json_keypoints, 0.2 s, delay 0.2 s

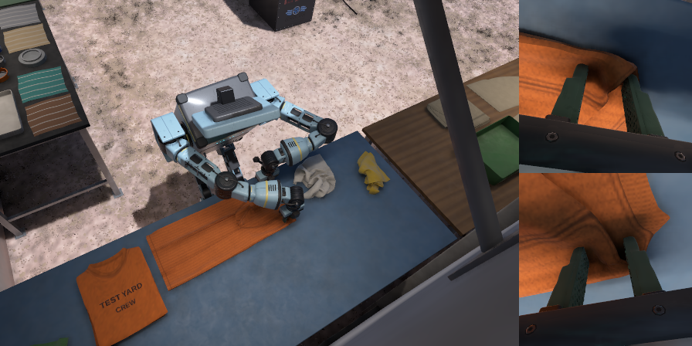R 562 107 816, -1 -3 -100, 1 100 -3, 36. L 346 108 816, 1 -4 -100, 0 100 -4, 35. Base. Camera 1091 -480 2323, -45 33 -83, 51 86 6
{"right": {"points": [562.9, 111.4, 935.6, 562.1, 79.5, 816.6, 562.4, 135.4, 814.7]}, "left": {"points": [344.9, 112.7, 935.6, 346.0, 135.1, 814.5, 346.0, 80.3, 816.8]}, "base": [0.0, 0.0, 0.000]}

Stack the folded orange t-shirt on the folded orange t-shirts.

{"right": {"points": [562.8, 106.5, 933.7, 562.4, 77.5, 814.6, 562.7, 127.5, 812.9]}, "left": {"points": [345.2, 107.9, 934.7, 346.4, 128.4, 813.9, 346.3, 79.4, 815.6]}}
